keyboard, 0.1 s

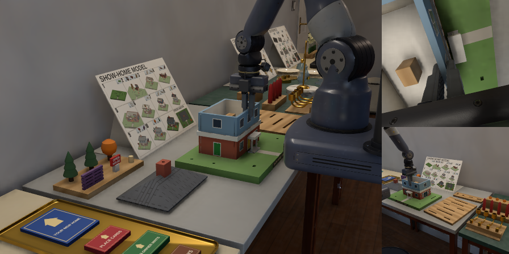R 176 364 1282, 0 100 0, 88 0 -47, 7. Base. Camera 509, 0 30 95, 100 1 0

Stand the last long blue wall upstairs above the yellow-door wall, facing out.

> a1 f1 z15
